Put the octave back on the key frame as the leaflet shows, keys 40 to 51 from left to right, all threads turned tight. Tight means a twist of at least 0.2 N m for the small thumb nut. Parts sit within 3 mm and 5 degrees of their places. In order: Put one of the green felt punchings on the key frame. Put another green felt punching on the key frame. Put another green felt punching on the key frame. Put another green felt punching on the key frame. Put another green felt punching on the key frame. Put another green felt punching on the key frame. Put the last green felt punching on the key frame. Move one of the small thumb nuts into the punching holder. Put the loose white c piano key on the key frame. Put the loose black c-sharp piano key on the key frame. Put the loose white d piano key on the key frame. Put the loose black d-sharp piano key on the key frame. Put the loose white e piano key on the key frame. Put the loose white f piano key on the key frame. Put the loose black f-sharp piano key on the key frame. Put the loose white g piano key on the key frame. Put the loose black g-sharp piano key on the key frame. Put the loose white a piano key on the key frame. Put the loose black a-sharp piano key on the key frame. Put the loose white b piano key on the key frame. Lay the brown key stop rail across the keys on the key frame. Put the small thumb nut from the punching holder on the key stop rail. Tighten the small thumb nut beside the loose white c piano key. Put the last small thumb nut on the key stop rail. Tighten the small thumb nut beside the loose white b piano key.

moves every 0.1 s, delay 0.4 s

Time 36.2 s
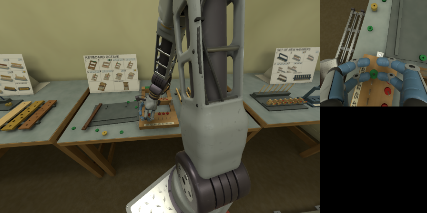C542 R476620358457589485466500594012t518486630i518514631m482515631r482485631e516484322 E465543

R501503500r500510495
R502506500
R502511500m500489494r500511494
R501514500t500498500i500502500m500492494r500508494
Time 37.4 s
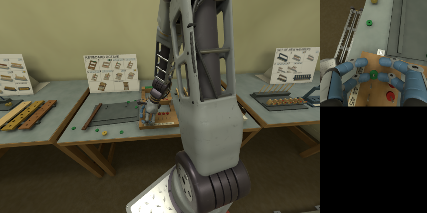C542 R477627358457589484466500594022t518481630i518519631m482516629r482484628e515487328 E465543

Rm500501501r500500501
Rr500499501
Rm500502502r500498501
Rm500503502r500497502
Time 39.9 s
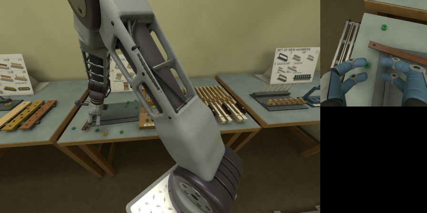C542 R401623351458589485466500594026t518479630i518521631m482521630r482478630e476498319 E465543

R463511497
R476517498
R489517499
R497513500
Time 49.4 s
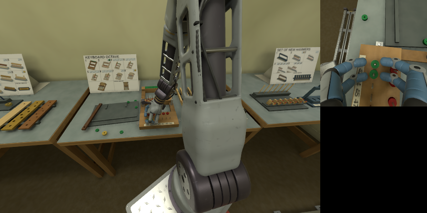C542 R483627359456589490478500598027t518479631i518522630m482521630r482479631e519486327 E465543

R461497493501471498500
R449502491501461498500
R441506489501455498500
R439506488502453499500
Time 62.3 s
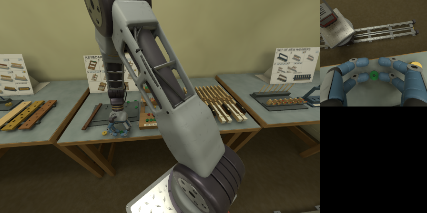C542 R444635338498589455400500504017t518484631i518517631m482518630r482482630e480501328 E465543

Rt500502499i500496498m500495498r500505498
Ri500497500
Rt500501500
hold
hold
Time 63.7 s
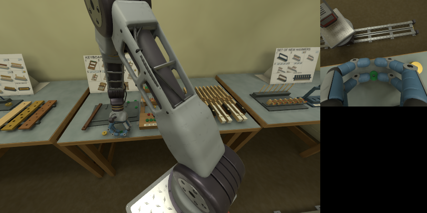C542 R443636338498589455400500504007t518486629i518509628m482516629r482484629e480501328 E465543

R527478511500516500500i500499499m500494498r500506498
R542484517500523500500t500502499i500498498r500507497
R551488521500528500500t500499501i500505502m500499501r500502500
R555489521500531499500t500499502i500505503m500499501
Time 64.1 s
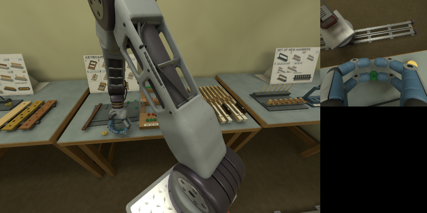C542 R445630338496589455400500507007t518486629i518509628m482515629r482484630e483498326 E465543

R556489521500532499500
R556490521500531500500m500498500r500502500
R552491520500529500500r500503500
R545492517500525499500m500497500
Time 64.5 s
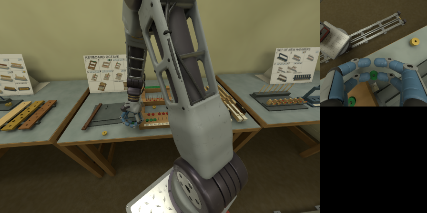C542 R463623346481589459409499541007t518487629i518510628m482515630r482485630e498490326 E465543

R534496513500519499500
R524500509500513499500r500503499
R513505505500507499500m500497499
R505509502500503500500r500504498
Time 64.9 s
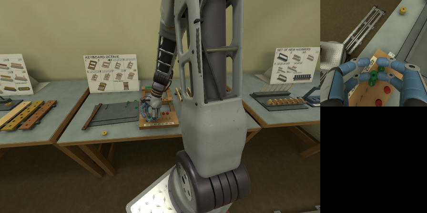C542 R485619355464589471436499577011t518486631i518514630m482515631r482485632e517485324 E465543

Rm500497498
Rr500504497
hold
Rm500496498r500505497
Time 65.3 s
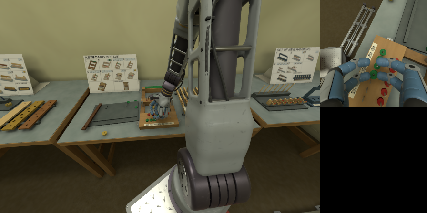C542 R494619358461589477450500587011t518486631i518514630m482515632r482485632e524484323 E465543

hold
R500501500m500496497r500505497
hold
Rm500495497
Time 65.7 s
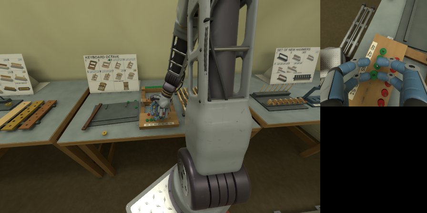C542 R494620359460589477450500587011t518486631i518514630m482515632r482485631e525484325 E465543

Rr500505497
hold
R501503500m500494497
R502506501r500506497
R501510501
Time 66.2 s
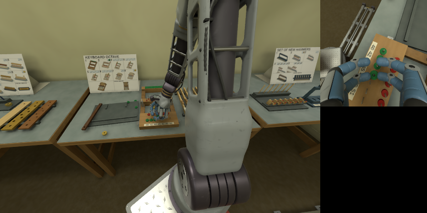C542 R494621359460589477450500587011t518486631i518514630m482515631r482485631e524484325 E465543

R500513500t500498500i500502500m500496497r500504496
R500513500t500495500i500506500m500500498r500500497
R500510500t500495500r500499497
R500505500m500501498
Rm500502499r500498499
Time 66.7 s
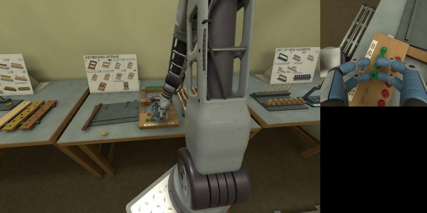C542 R495623359460589477450500587011t518486631i518514630m482515631r482485631e525486327 E465543

Rm500502500r500498501
Rm500503502r500497502
hold
hold
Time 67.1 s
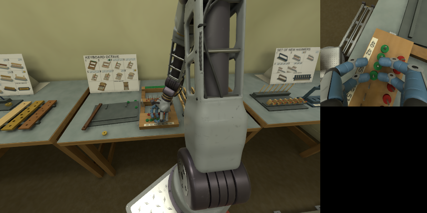C542 R495627359460589477450500587022t518481631i518519631m482516629r482484628e524488331 E465543

R500493500r500499501
R499484501
R492476507
R483474514t500498500i500501500m500502500r500498500
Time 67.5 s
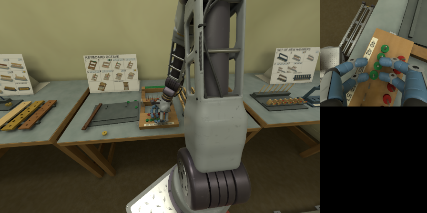C542 R495627359460589477450500587023t518481631i518519631m482519630r482481630e524488330 E465543

R470479525i500502500
R460487533m500502500
R454491538500500500500
R453491538
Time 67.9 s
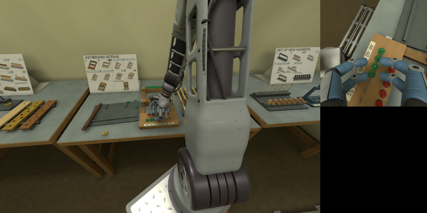C542 R492620361460589478450500587023t518481631i518519631m482519630r482481631e524485326 E465543

R452492539
R452492539
R452492539
R452493538
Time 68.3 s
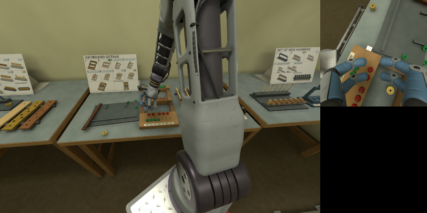C542 R475614375461589477450500587026t518479631i518521631m482521630r482479630e517487328 E465543

R453496538
R456502535
R466517528
R476531520
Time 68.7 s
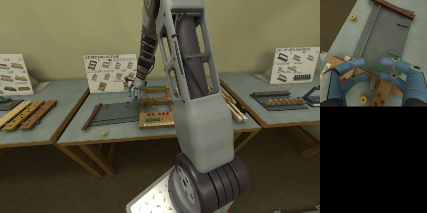C542 R452610393461589477450501587026t518479631i518521631m482521630r482479630e504497338 E465543

R487538510
R496538503
R500529501501501500500
R501518500
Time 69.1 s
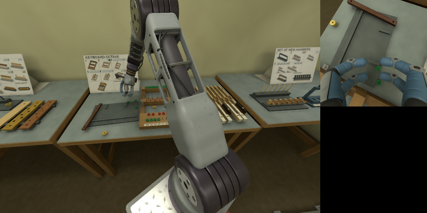C542 R438614404461589477450501587026t518479631i518521631m482521630r482479630e497507345 E465543

R501508499
hold
hold
hold
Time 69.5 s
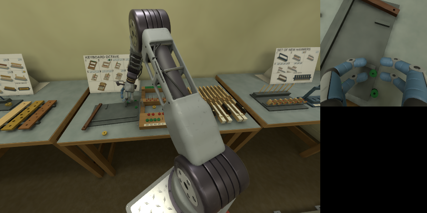C542 R436627406461589477450500587026t518479631i518521631m482521630r482479630e493516352 E465543

hold
R500494500
R500488501
R500485501499503503500
R501487501497508507500
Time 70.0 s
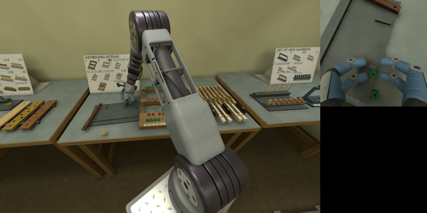C542 R436629406461589478451500587026t518479631i518521631m482521630r482479630e493517352 E465543

R503491501494515512500
R503497502493521517500
R504501503494523520500
R503502502496522519500
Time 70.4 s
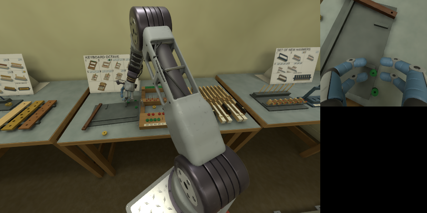C542 R436624406457588478453500588026t518479631i518521631m482521630r482479630e494515351 E465543

R503503502498517515500
R502506501499512510500
R501508500499506506500
R500509500
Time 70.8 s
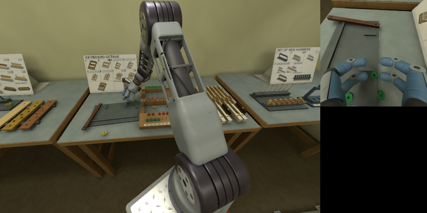C542 R437622408432572487481500598027t518479631i518521631m482521630r482479630e501512352 E465543

R501506500
hold
R500500500
hold
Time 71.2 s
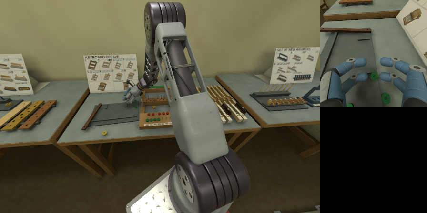C542 R437625408422563497496500600027t518479631i518521631m482521630r482479630e504513353 E465543

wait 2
R500502500500499501500
R500504500500497502500
R499506500500496503500
R499507500500496503500
R499509500
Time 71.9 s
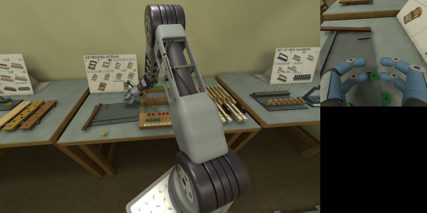C542 R437626408422562497496500600027t518479631i518521631m482521630r482479630e504514354 E465543

R500509500
R500506500
R500503500
hold
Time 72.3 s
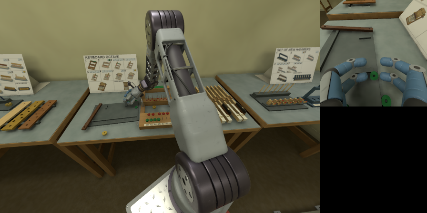C542 R437628408420560493491500600027t518479631i518521631m482521630r482479630e504517357 E465543

Rt500505500i500496500m500497500r500503500
Rt500506500i500495500m500495500r500505500
Ri500495500
Rt500503500i500495500m500495500r500505500
Rt500502500r500505500
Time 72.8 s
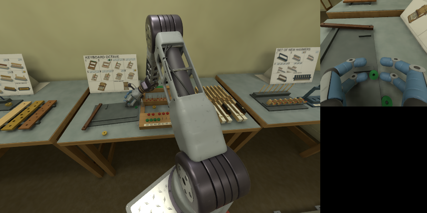C542 R437630408420559492490500600027t518479631i518521631m482521630r482479630e504519358 E465543

Rt500499499i500498499m500498499r500502499
Rt500501498i500495497m500494497r500506497
Rt500503497i500492495m500490495r500509495
Rt500504497
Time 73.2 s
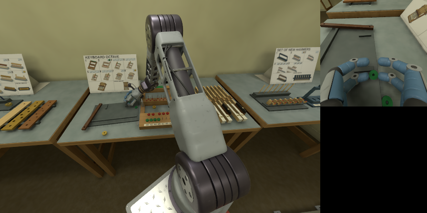C542 R437630408420559492490500600016t518485631i518516631m482517631r482482630e504519358 E465543

Rm500490495
hold
hold
Rt500499501i500501501m500491496
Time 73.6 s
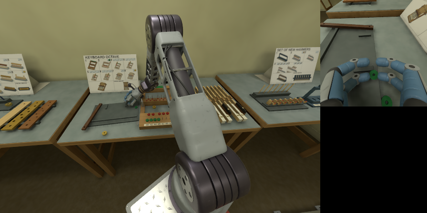C542 R437630408420559492490500600009t518486629i518511628m482516630r482484629e504519358 E465543

Rt500497504i500507505m500498501r500502502
hold
Rm500497500
Rm500496499r500502501
Rm500495498
R499497500r500502500
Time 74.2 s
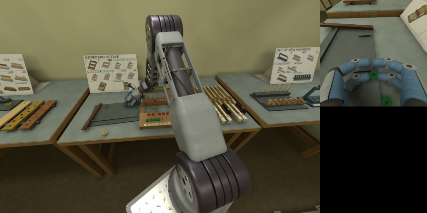C542 R437630408420559492490500600007t518487629i518510628m482516631r482485630e504519358 E465543

R499492500m500494498
R499485500r500503499
R500482500m500495498
R500479500r500504498
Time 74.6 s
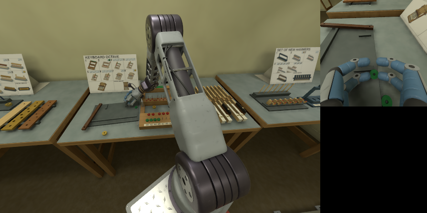C542 R437630408420559492490500600011t518486631i518513631m482517632r482485631e504519358 E465543

R500479500m500495497r500505498
R502477499r500505497
R504475497m500494497
R511473493500499498500m500494497r500506497
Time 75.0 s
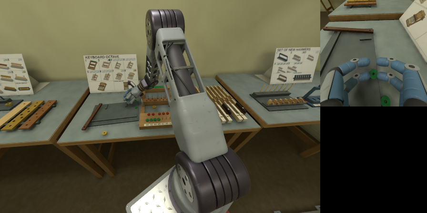C542 R436625408420559492490500600012t518486631i518513631m482515632r482484632e505516356 E465543

R520474486501498496500r500506497
R531481477501497493500
R540492469501497491500m500494496r500507496
R546500465501496490500
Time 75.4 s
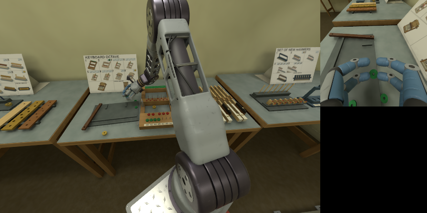C542 R437615407420559492490500600012t518486631i518513631m482515631r482484632e506509351 E465543

R549503463501496490500m500493496
R550505463501496489500r500507496
R550505462501496489500
R549505462502495489500m500492496r500508496
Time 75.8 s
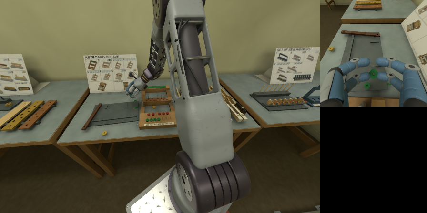C542 R450608398426567491487499599012t518486631i518513631m482515631r482484632e513498342 E465543

R549505462502495489500
R549505463501496489500
R547505465501496489500
R539509470502497491500m500491495r500509495
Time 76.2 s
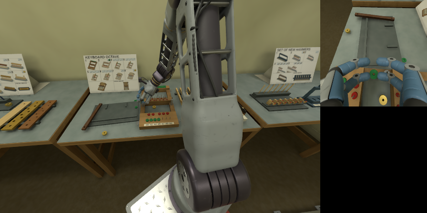C542 R471610382437577489482499598012t518486631i518513631m482516631r482484631e520489331 E465543

R528516478501497493500
R517519487500498495500
R507517494m500490495
R502511498r500510495
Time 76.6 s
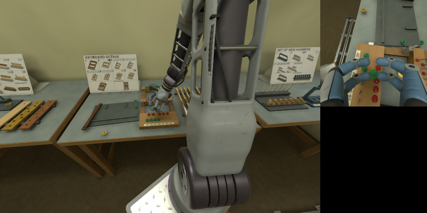C542 R492612367450586488477499597012t518486631i518513631m482516631r482484631e527482320 E465543

R500506500
hold
Rm500489495
hold
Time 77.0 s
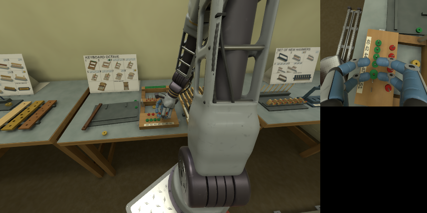C542 R500619360456589488474500597012t518486631i518513631m482515631r482484631e529482321 E465543

Rm500489494r500511494
hold
hold
R501503501m500488494
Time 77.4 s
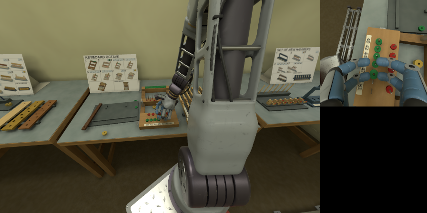C542 R500621360456589488474500597012t518486631i518513631m482515631r482484631e529483322 E465543

R501507501r500512494
R500511501
R500513500t500498500i500503500m500490494r500510494
R500513500t500495500i500506500m500494494r500506494
R500511499
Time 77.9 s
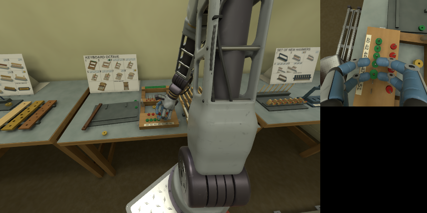C542 R501621361456589488474500597012t518486631i518513631m482515631r482484631e529483322 E465543

R500506500m500495495r500505495
Rm500496496r500504496
Rm500496497r500504497
Rm500497498r500503498
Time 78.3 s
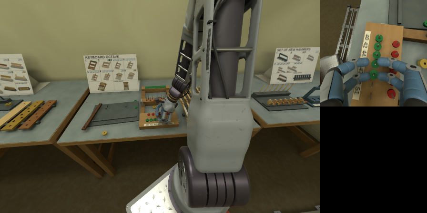C542 R501627361456589488474500597018t518483631i518517631m482516630r482484630e529486327 E465543

hold
Rm500498499r500502499
Rm500499500r500502500
Rr500501500
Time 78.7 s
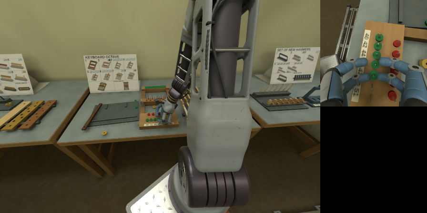C542 R500628361456589488474500597022t518481631i518519631m482516628r482484628e529487329 E465543

Rm500500501r500500501
Rm500501501
Rt500499500i500501500m500503501r500498501
Rt500498500i500502500m500504501r500497501
